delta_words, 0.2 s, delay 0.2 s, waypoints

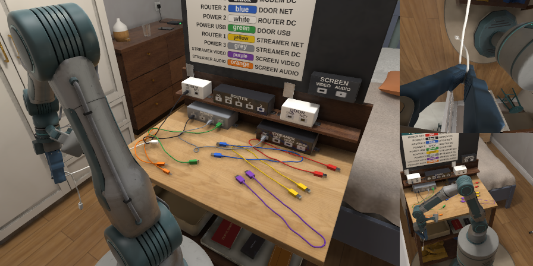R -466 556 602, -4 97 -22, 66 -14 -74, 0. Base. Camera 645, -3 56 83, 100 5 0

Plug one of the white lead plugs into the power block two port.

R near 2 cw 1 open 1 B500500500
